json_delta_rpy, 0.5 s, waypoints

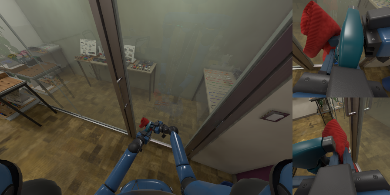R 547 -20 174, 47 79 -39, 86 -51 1, 14. L 497 -19 154, 76 -45 -47, -51 -86 0, 38. Base. Camera 111 0 936, 71 0 -70, 0 -100 0

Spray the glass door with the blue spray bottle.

{"right": {"position": {"x": 23.2, "y": -13.4, "z": 0.7}, "rotation": {"roll": 0.2, "pitch": 0.3, "yaw": 0.4}, "grip": 0.10}, "left": {"position": {"x": 2.3, "y": -1.5, "z": -1.0}, "rotation": {"roll": 0.2, "pitch": 0.4, "yaw": -0.1}, "grip": 0.30}, "base": {"forward": 0.1, "left": 0.1, "turn_left": 0.0}}
